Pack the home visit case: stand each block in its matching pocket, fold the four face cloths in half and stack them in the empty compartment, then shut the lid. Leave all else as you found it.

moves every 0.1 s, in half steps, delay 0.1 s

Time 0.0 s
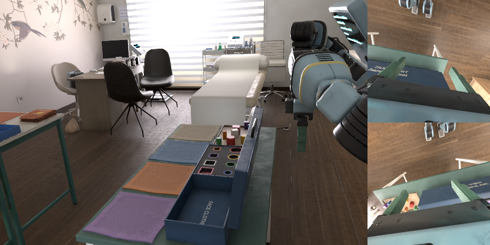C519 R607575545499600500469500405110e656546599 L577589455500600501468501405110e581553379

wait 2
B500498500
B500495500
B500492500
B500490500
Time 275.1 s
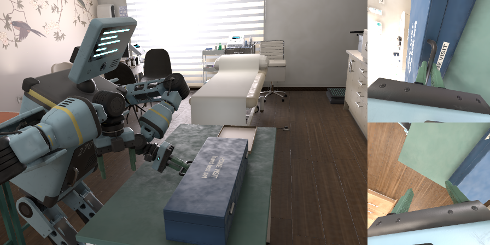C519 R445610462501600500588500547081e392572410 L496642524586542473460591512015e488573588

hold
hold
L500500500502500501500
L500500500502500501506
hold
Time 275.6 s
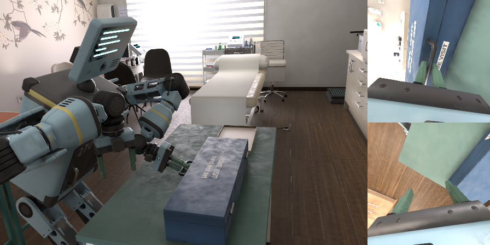C519 R445610462501600500588500547081e392572410 L496642525586543473460590514020e488573588

hold
hold
L500500500500500500503
L496498501
L490494503
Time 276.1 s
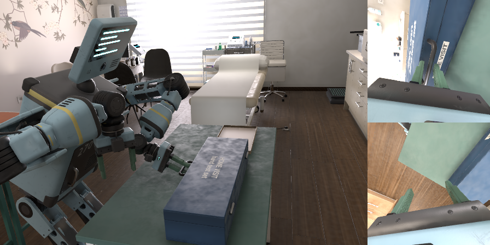C519 R445610462501600500588500547081e392572410 L496642524586543473460590514024e488573588

L481490506
L473486510500498500506
L466482512e495490490
L464476513501500503510e493472491
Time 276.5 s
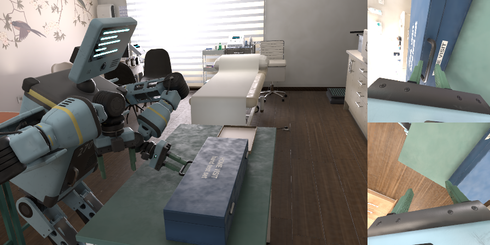C519 R445610462501600500588500547081e392572410 L491639526587543474459590513030e488572587

L463468515502500507500e489450496
L466460520504500512515e482432504
L465456522507500517500e485442520
L465450522507498517512e493452533
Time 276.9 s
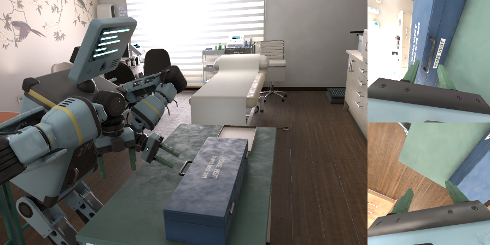C519 R445610462501600500588500547081e392572410 L483631530583549474453587516055e484560588

L469454521507498517500
L475462517505500515504
L483474511503500510500
L492484506502500507500
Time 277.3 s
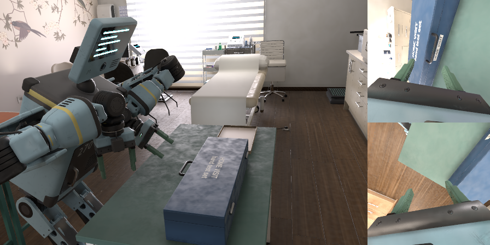C519 R445610462501600500588500547081e392572410 L477623534577559477444581519070e484554594

L497492501
hold
hold
hold
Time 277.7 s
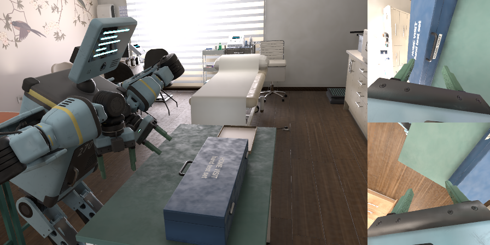C519 R445610462501600500588500547081e392572410 L476620534575562477441579519070e483553596

hold
hold
hold
hold
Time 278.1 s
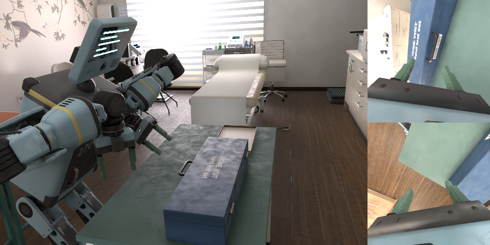C519 R445610462501600500588500547081e392572410 L476620534575562477441579519070e483553596

hold
hold
hold
hold
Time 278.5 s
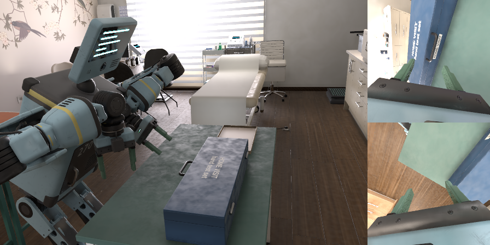C519 R445610462501600500588500547081e392572410 L476620534575562477441579519070e483553596

done
